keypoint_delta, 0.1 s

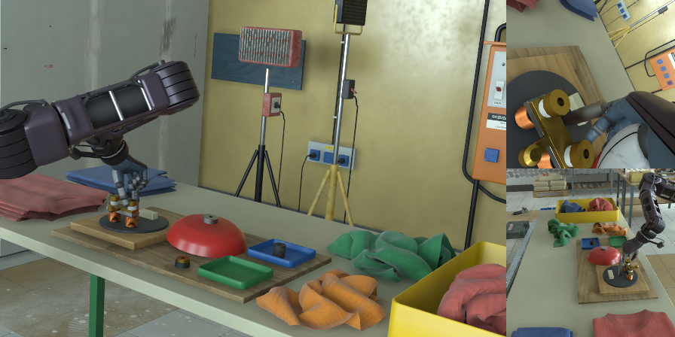R -249 403 1504, 24 97 -9, 33 0 94, 21, tips 12 15 104, 13 62 105, 5 36 60, -9 35 51, -19 34 46. Base. Camera 505, 2 20 98, 100 -7 0

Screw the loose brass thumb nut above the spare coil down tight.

R500499501501500504498501495t501501500i500501500m500500501r500500503l501499503 B500500500
